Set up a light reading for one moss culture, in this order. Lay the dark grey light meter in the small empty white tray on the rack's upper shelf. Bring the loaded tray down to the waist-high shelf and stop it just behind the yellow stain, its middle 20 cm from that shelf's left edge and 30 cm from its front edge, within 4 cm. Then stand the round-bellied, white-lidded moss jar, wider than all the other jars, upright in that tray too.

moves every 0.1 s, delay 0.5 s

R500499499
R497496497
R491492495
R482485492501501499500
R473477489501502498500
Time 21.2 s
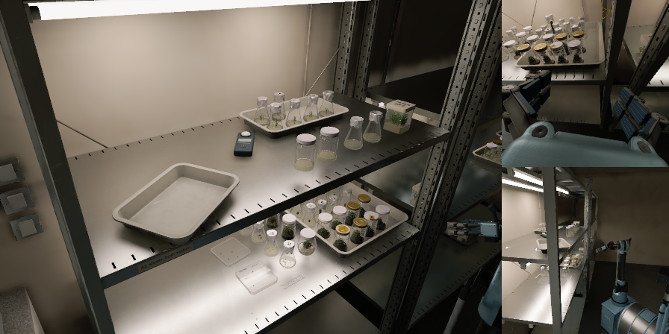C529 R705725526438546564579531553120

R463470484501503498500
R458467482501503498500
R456465481502503498500
R456464482503503499500
R456464481504503500500
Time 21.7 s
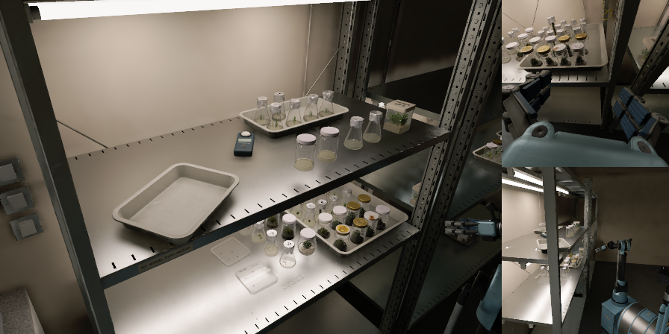C529 R698719524440546565580530552120

R456465481504502500500
R456464481504502500500
R456464481505502501500
R456464480506503502500
R456464480507503502500
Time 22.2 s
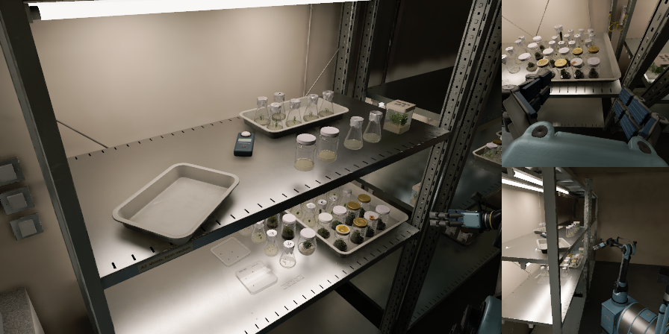C529 R676702515445546570584525548120

R456464480508502502500
R456464480509502503500
R456463480510502504500
R456462480510502505500
R457462480511501506500
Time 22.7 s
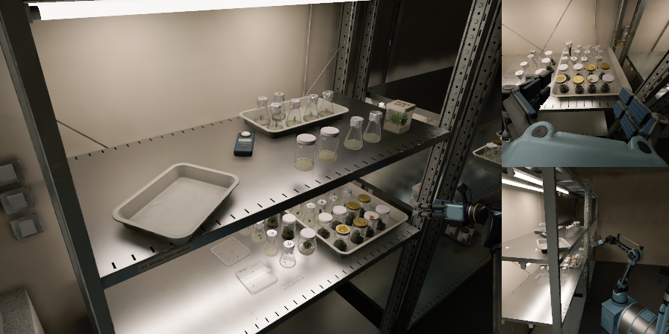C529 R653684505449540576586522546120

R457462479513501507500
R458463480513502507500
R461465480512502506500
R464468481510501505500
R466471483507501504500
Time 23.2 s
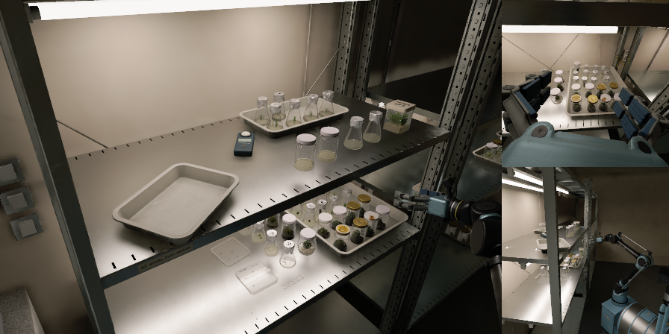C529 R631666495450524583587520546120

R467473485506501503500
R468475485504501502500
R469477485503501501500
R469477485502501501500
R467479485501501500500
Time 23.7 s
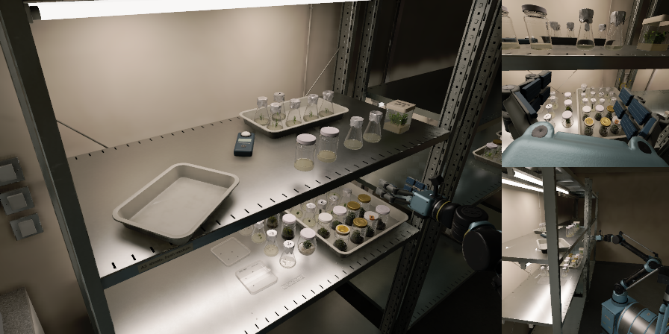C529 R612649485453505588587520545120

R468478486501501500500
R467479487500502500500
R466482487497502499500
R464484488496502497500
R461484489495502496500
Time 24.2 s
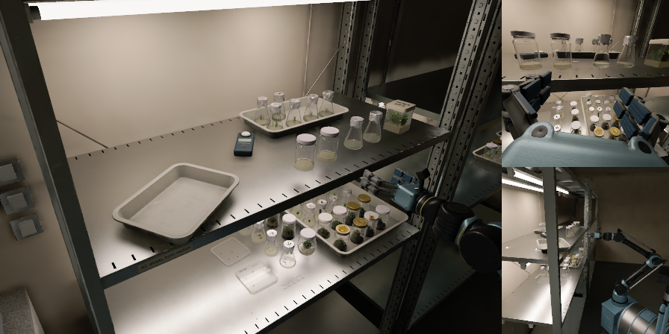C529 R597637478456501590588520543120

R456485490493502496500
R451487491491503495500
R447488491490504494500
R443489492490504493500
R441490493491504494500
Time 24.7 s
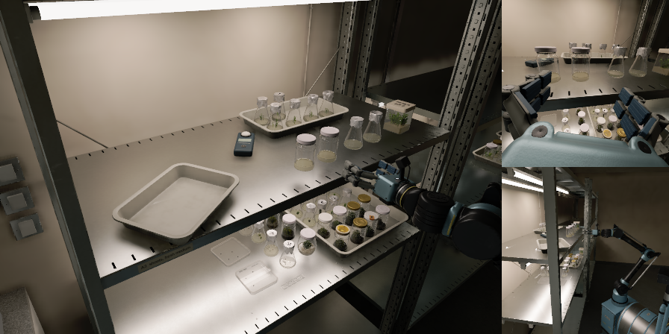C529 R581627473460507592591519538120

R441492494492505494500
R442493496494505495500
R441494499495505495500
R443495505496504496500
R444495512497504496500
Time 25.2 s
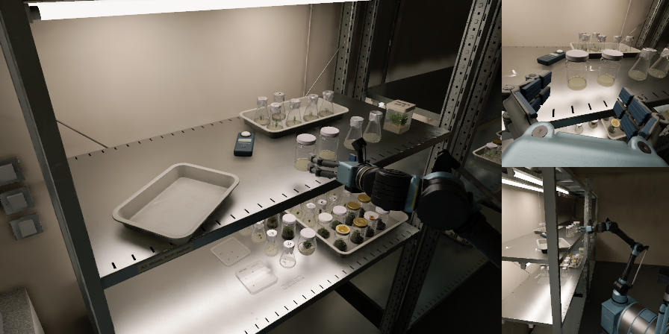C529 R554621469469526591595515528120

R451495523499504496500
R457496534501504496500
R468496545502504497500
R477496551503504497500
R486496550503503497500
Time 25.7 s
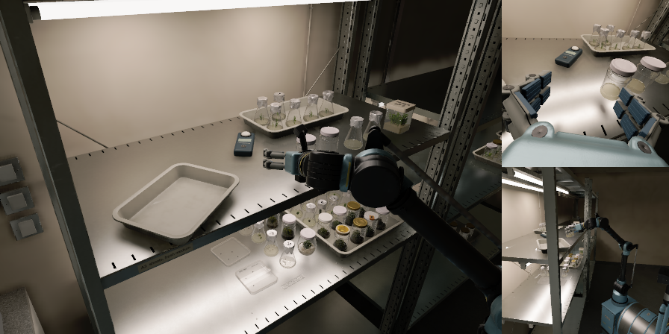C529 R524617471480537591598508518120

R490497544503502498500
R494497533503501499500
R497497521503501499500
R499498509
hold
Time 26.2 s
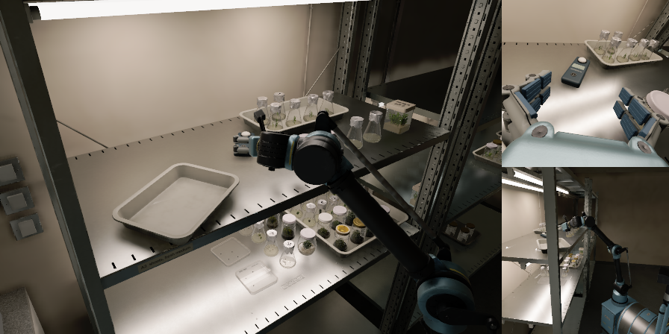C529 R508616494489537592599501511120

hold
hold
hold
hold
R499498496
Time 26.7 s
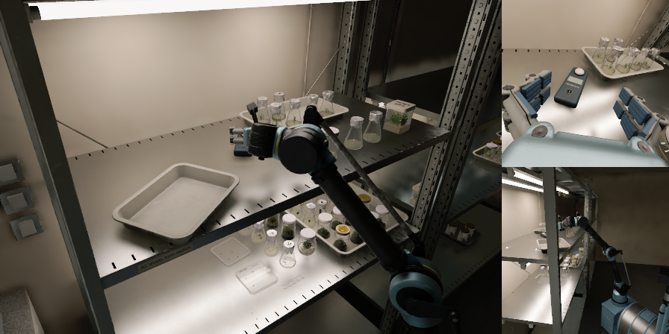C529 R506616505491534593600500509120

hold
hold
hold
R496500502499498500500
R492502507499496500492
R486507515498493500500
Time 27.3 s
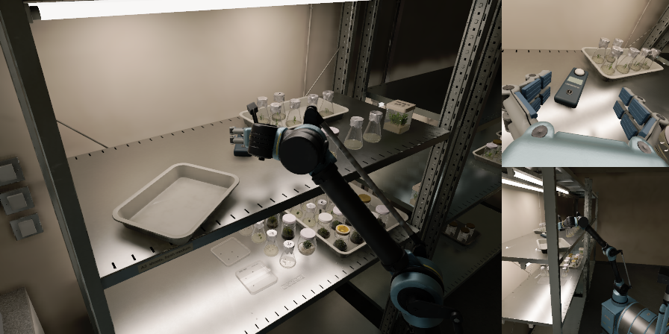C529 R506615504491534594600500510120

R483510519497491500490
R484513523497491500500
R487514520498493500500
R491517519
R494517515
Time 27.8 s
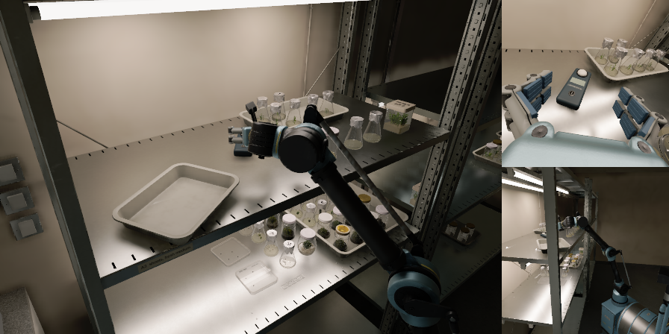C529 R503617507486536592599500515111

R496514512
R497510507500500499497
R499505503
hold
hold
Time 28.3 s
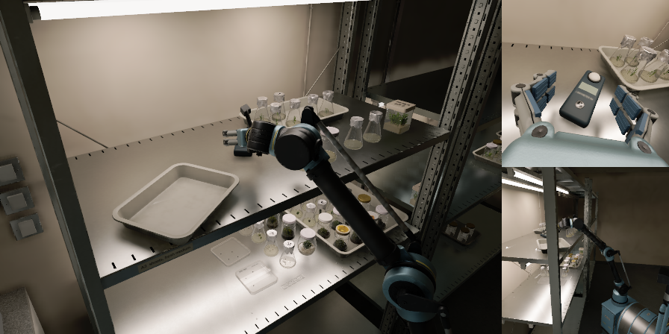C529 R497625519478539589597500524108

R499499498500500500460
R499499498500500500460
R499500499500500500460
R499500499500500500471
hold
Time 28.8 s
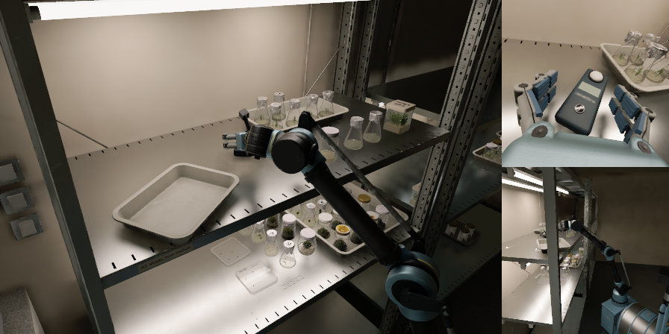C529 R496628521478539589597500524105

hold
R499495499501500500500
R499488499502500501500
R499479498504500501500
R499474496506499501500
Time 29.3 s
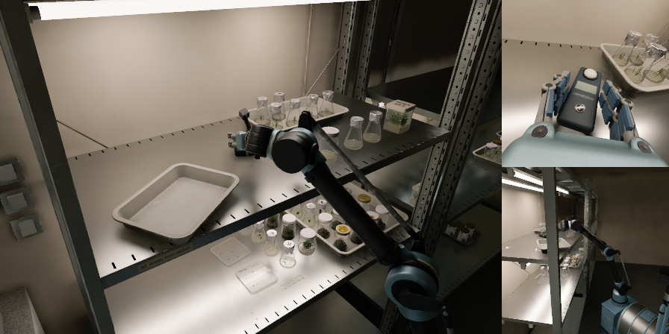C529 R496628521478539589597500524065

R496475487506497501500
R494479476504494501500
R488485462500491500500
R485489453498489499500
R482492447497487498500
R482494447496487498500
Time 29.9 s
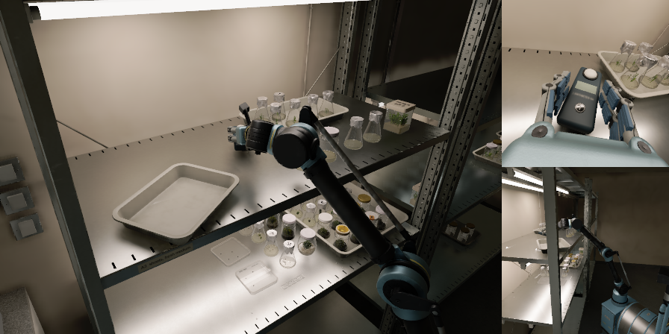C529 R496619521476534591597500525065

R481495446496487498500
R480495446497487499500
R480495446498486499500
R480495446498486499500
R479495446498486499500
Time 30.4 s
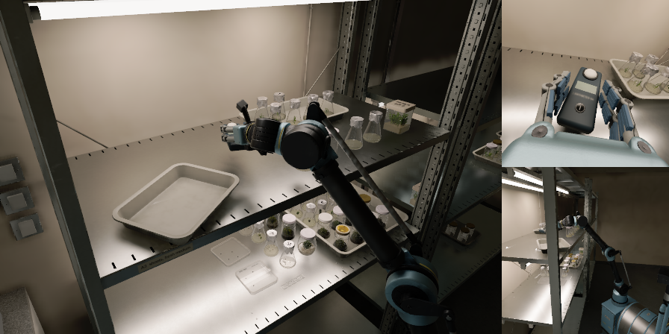C529 R490613500461535585591499542065

R479495446498486499500
R479495446499486500500
R479495447500487501500
R481495451500488501500
R483496458500489500500
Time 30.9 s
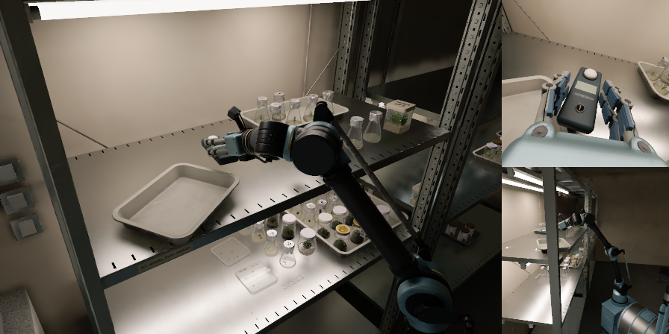C529 R480611472443540572578500562065

R487497469500492501500
R491498479500495501500
R496498489500497500500
R497499495
hold
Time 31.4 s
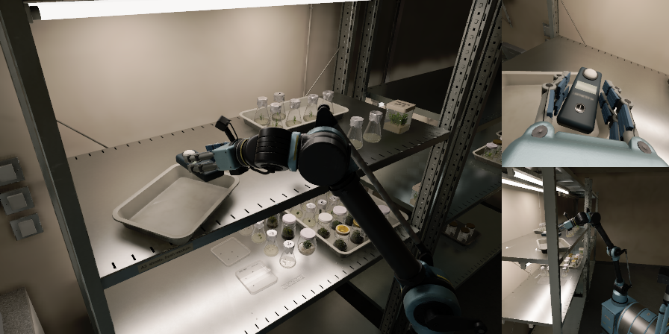C529 R471609447429540557563500578065

hold
R498499492500498501500
R495499485501497501500
R491498475501494501500
R487499467501492501500
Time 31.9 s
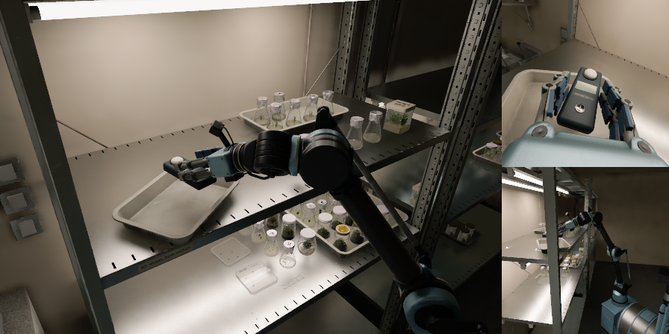C529 R468608440425540552557500582065

R485503461501490501500
R483509461501490501500
R486516471500492500500
R490522482500495500500
R494524492500497499500
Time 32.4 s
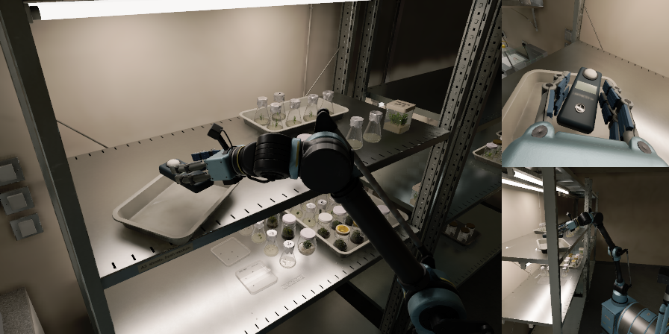C529 R465608434421539548552501585065

R496524497
R497522499499500498500
R498519499
R497516499
R498513499500500499518
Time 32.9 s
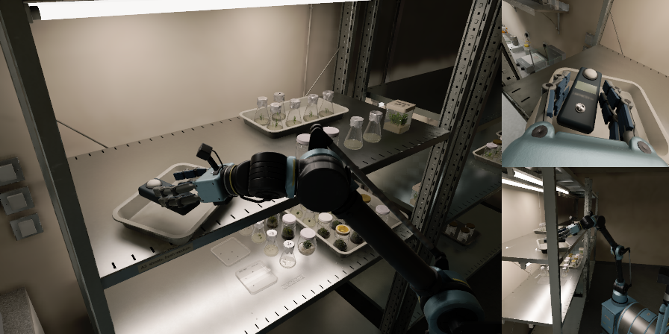C529 R459616420415537538541500591065

R499507498
hold
hold
hold
hold
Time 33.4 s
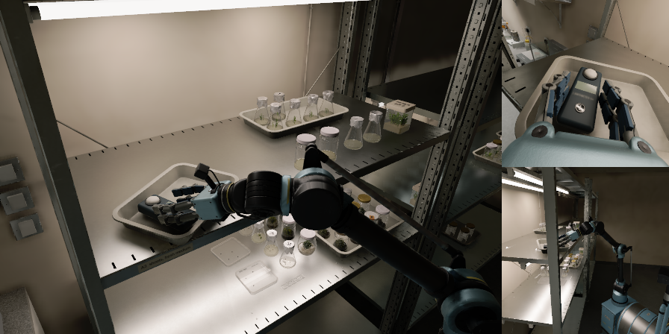C529 R457626420416538537540500591065

R505496496
R511491493
R521485488
R526481485501500500500
R529479485505499503500
R524481488509499505500
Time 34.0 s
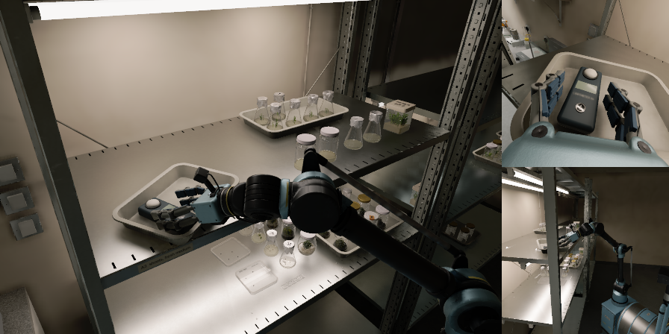C529 R458627420416539537540500591084

R520485492513499507500
R515489495516498509497
R512491498517497509500
R510493500517496508494
R510494502517494507500
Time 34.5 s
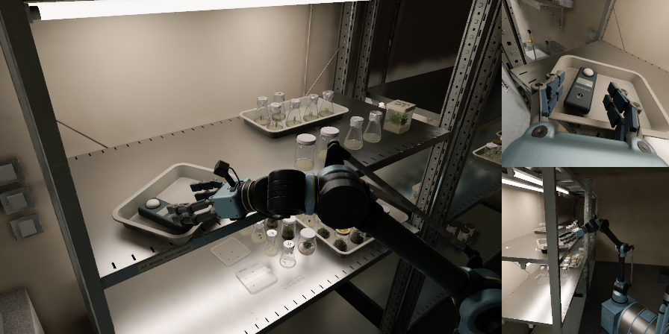C529 R471618415414533539540496592084

R511495504517492505495
R511496507516490502500
R510497509515488500495
R511498510515488498500
R511498510514488497496
